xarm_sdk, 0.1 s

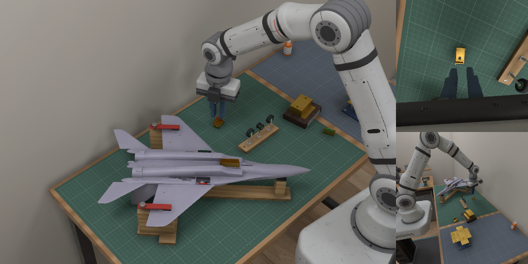R 569 139 63, -3 0 -100, -83 -56 2, 15. Camera -315 817 1131, 57 -40 -72, -57 -82 0
arm.set_servo_cartesian([568.6, 138.5, 63.1, 178.7, 0.7, -55.6])
arm.set_gripper_position(116)

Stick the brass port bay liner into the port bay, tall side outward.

arm.set_servo_cartesian([584.7, 128.5, 52.8, 179.5, 0.0, -64.1])
